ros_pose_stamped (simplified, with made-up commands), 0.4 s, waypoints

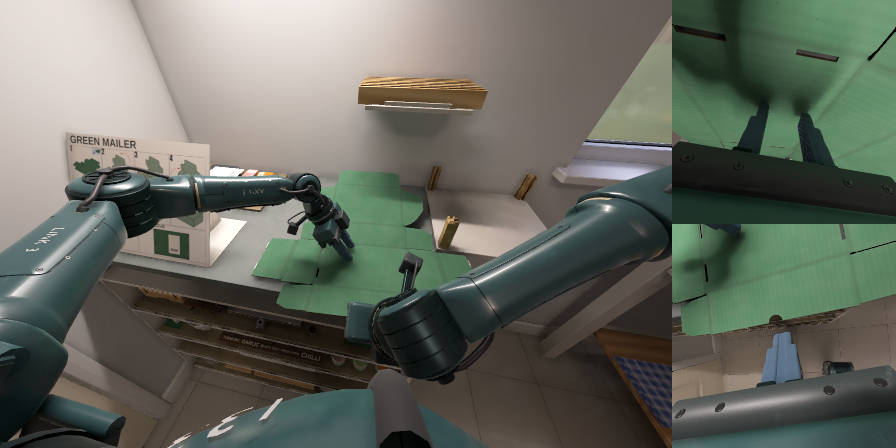R 321 -7 67, 45 16 -88, 11 -99 -12, 0. L 529 68 26, 3 -50 -86, 100 5 1, 36. Base. Head 12 40. Camera 113 16 461, 75 16 -64, 20 -98 0
right_pose: {position: {x: 0.3212, y: -0.0068, z: 0.0669}, orientation: {x: -0.968, y: -0.038, z: -0.238, w: 0.071}}
right_gripper: {position: 0.0000}
left_pose: {position: {x: 0.5290, y: 0.0685, z: 0.0255}, orientation: {x: 0.668, y: 0.698, z: -0.177, w: 0.190}}
left_gripper: {position: 0.0363}
base: {forward: 0.0000, left: 0.0000, turn_left: 0.000}
head: {pan: 0.203, tilt: 0.692}

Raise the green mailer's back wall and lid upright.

right_pose: {position: {x: 0.3522, y: 0.0074, z: 0.0490}, orientation: {x: -0.956, y: -0.061, z: -0.284, w: 0.047}}
right_gripper: {position: 0.0002}
left_pose: {position: {x: 0.5373, y: 0.0864, z: 0.0415}, orientation: {x: 0.668, y: 0.698, z: -0.179, w: 0.187}}
base: {forward: 0.0002, left: -0.0003, turn_left: 0.000}
